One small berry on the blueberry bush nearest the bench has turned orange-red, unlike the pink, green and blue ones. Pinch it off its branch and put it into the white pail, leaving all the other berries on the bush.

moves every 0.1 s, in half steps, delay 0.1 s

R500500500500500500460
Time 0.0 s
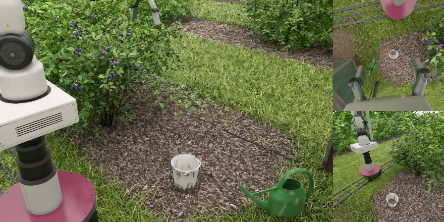C529 R476572559500600500432500574126e359477524

R494502509499494496460
R482504520497486489460
R468508535492476481460
R457510547490468475460
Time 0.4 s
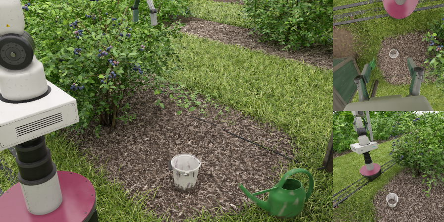C529 R474573562505600498428505569087e355477523

R447514559488460468460
R439514567487454463460
R436516570485450461460
R438514571486450459471
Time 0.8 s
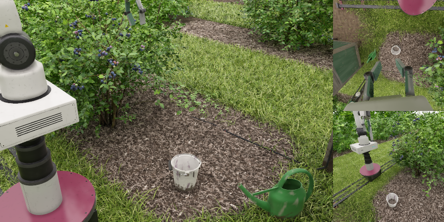C529 R466575571523597494417523551037e347478518

R440514569488450460500
R438514569487450462500
R441514567487448462500
R443512568485448461500
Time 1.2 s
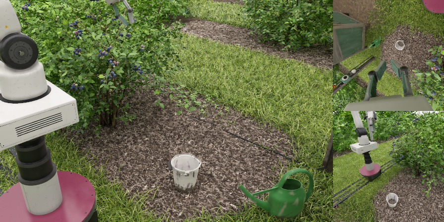C529 R456577583546589496414546523015e339480507

R443512566486448459500
R444512564486450459500
R443512566487450462500
R441512567487450462500
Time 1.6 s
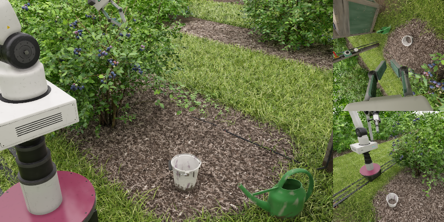C529 R446579594566575505425566493015e339482498

R437514574485448461500
R432514577485448461500
R430514579485448461500
R430514577485450461500
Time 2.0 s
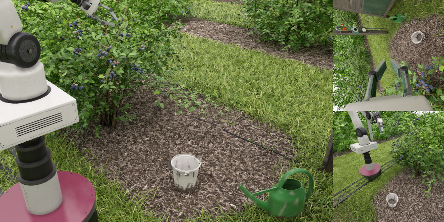C529 R434582609579557523452580465015e347481496

R433514575485450461500
R436514572485450461500
R441512565487452463500
R448510555488456468500
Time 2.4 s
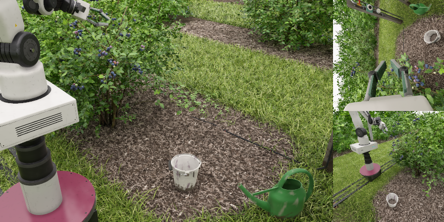C529 R424584620581543539480584449015e353479504

R459508545490464475500
R469506533493472480500
R480504522495482486500
R489504511498490493500
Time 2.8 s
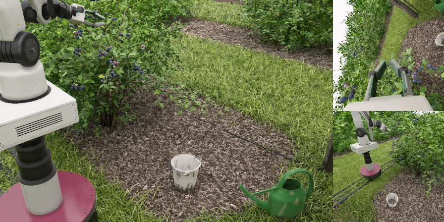C529 R418585627578534553504582443015e356477513

hold
hold
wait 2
R502506501e499506496
R500516500e499516496
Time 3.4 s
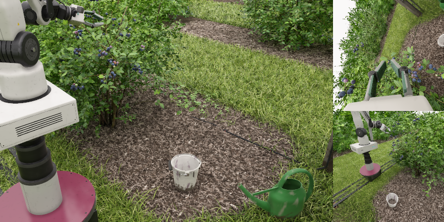C529 R417585628577533555507582442015e356477516

R500528500e499530496
R500540500e499542496
R500552500e501550504
R500564500e502552517
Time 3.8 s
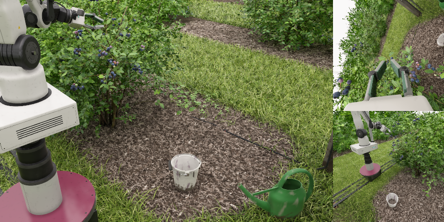C529 R417591628577533555507582443015e356483516

R500564500e503552519
R500560500e501552511
R500554500e499552502
R500550500e500552494
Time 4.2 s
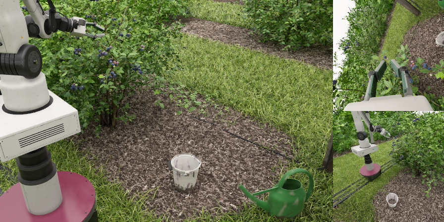C529 R417600628577533555507582443015e357490519

R500552500e499552496
R500550500e500552494
R500552500e501552498
R500550500e499552496
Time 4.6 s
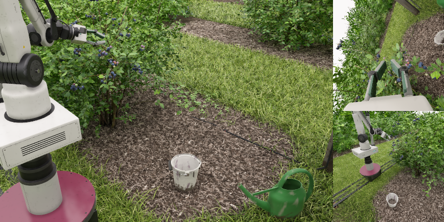C529 R417610628577533555507582443015e357501519

R500552500e501552498
R500550500e499552496
R500552500e499552498
R500552500e499552498
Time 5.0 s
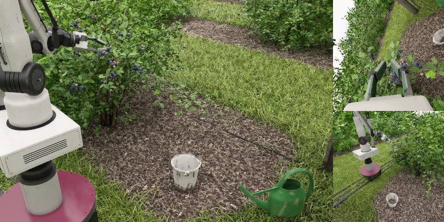C529 R417618628577533555507582443015e357508519

R500552500e499552498
R500552500e501552498
R500552500e499552498
R500552500e499552498
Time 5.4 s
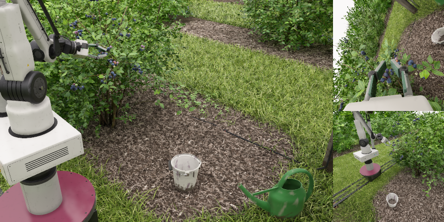C529 R417626628577533555507582443015e357516519

R500552500e499552496
R500548500e498552491
R500542500e497554479
R500530500e495546472
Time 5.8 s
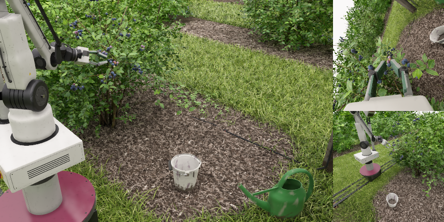C529 R417636628577533555507582443015e357527518

R500518500e497530479
Re498512491
hold
hold
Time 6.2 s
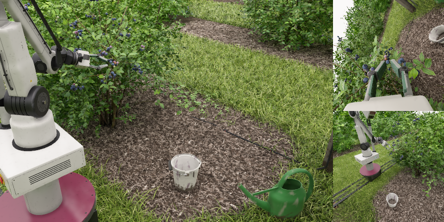C529 R417639628577533555507582442015e356531515

hold
hold
hold
R511500511
R522498525
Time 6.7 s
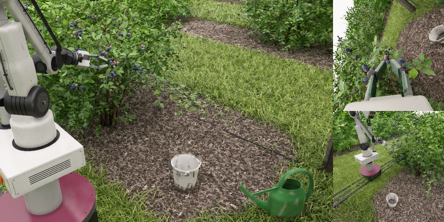C529 R417639628577533555507582443015e356531515

R534500536498500499500
R540504537
R539510533
R534512528
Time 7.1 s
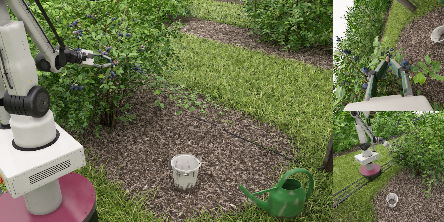C529 R423639634577533555507581442015e358531523

R527510522
R521508516
R516508510
R510506509
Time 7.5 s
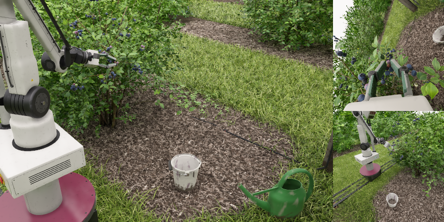C529 R427641637577533555507581442015e359531530

R509504506
R505502503
hold
hold
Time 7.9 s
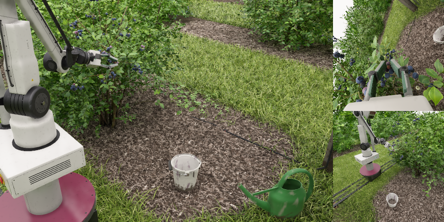C529 R429642638577533555507581442015e360531531

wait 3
R499500502
hold
hold
R500500500500498500493
hold
hold
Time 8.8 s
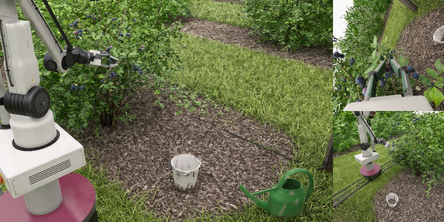C529 R429642638576533556507581442012e360531531

R500500500
hold
hold
R501500498
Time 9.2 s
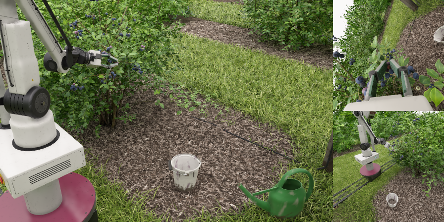C529 R429642638576533556507581442010e360531531

R501498496
R503498490
R503496482
R499494471
R497492456
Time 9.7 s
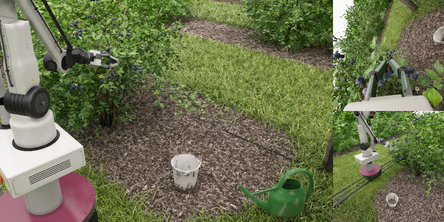C529 R429641637576533556507581442010e360531530

R496490435
R502492414499500502500
R521498398492500506500
R544508389484498512500
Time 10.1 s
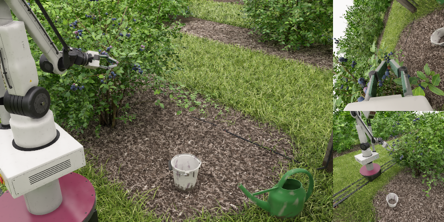C529 R429640628576533556507581442010e356531518

R564520391477496517500
R576528398476494519500
R587542420476494519500
R596558441479496517500
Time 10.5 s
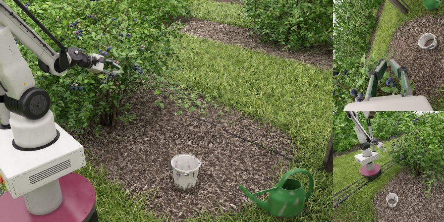C529 R437643609571546553502574433010e343534502

R604574467479496517500
R605586484476496519500
R603594502475494518500
R598598511476494519500
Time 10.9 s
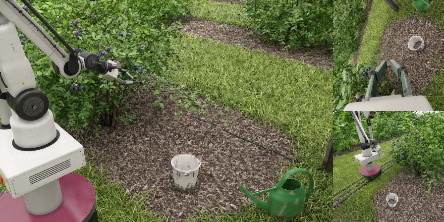C529 R454654601564559549496566425010e351531518

R596600521479496517500
R595598525481496516500
R594598527482498514500
R592598526482496514500
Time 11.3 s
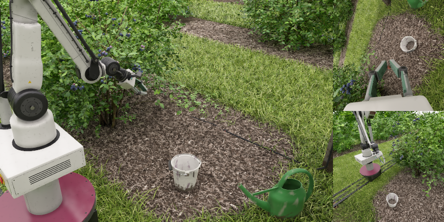C529 R473672605555572542493555417010e384535541

R592600526482496514500
R594598529482496514500
R594598529482496514500
R594598527482498514500
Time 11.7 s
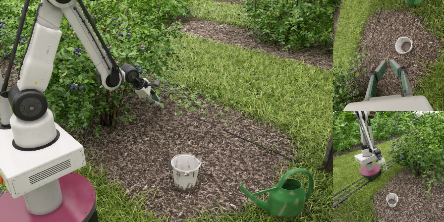C529 R487687608550579537491547412010e401543551

R592598526482498514500
R592598526482496514500
R588600527481496516500
R585604524481496516500
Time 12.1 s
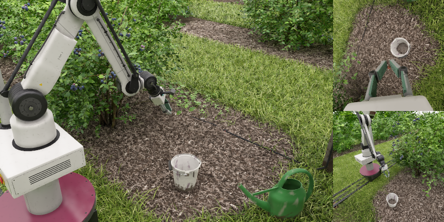C529 R504706613541587528489535407010e422560562

R577610522479496517500
R572614519479496515500
R564620517484496512500
R556624517
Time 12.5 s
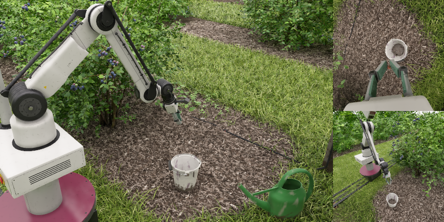C529 R518724617532593519489523403010e436578569

R546628514
R536632512
R527634507
R519636505
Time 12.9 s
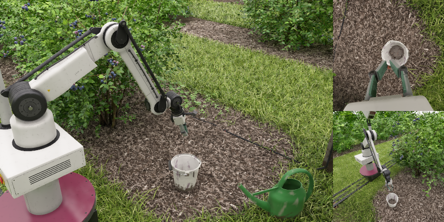C529 R525743619530594517489521403010e445593573

R512636503
R506636502
R502624501
R500606500
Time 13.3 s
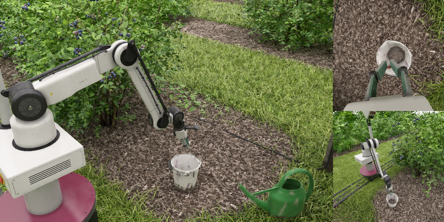C529 R528769620530594517489521403010e453618577

R498580499
R498558499
R500536500
R500518500
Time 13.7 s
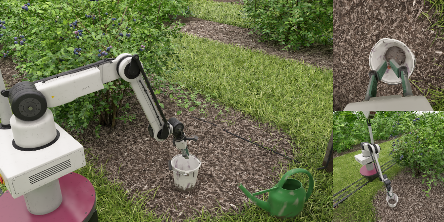C529 R528783620530594517489521403010e454629578

hold
hold
hold
R500500500500500500520
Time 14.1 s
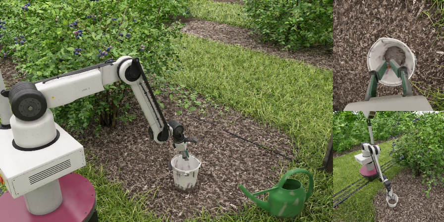C529 R528784620530594517489521403010e454630578

hold
hold
hold
R498492499
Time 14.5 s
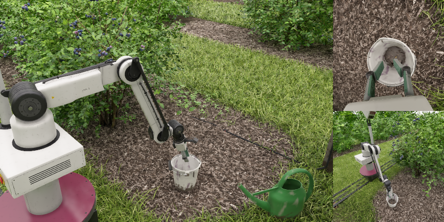C529 R528784620530594517489521403030e454630578

R493476496
R486454492
R478434488
R473418485
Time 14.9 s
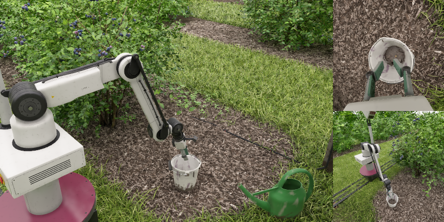C529 R526778619530594517489521403030e453623578

R472406482
R470402482
R470404482
R471412484
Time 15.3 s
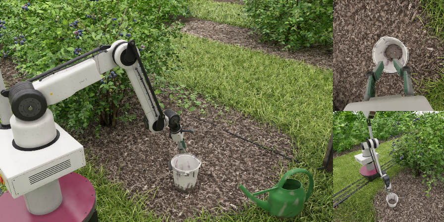C529 R521762616530594517489521403030e450607576

R477426486
R484446490
R491470494
hold
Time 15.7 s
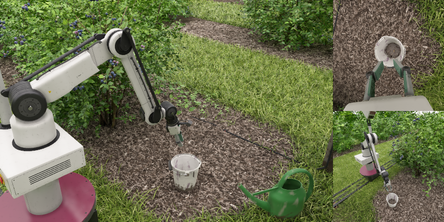C529 R517752614530594517489521403030e446596574

hold
hold
hold
hold
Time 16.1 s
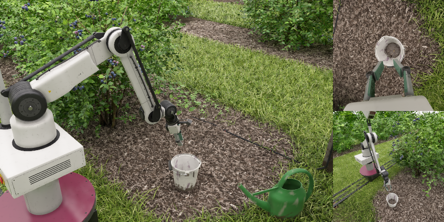C529 R517751614530594517489521403030e446596573

hold
hold
hold
hold
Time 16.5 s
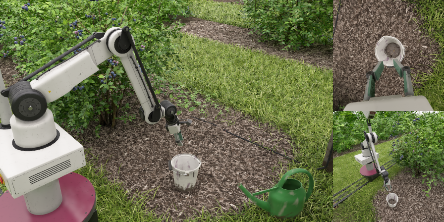C529 R517751614530594517489521403030e446596573

done
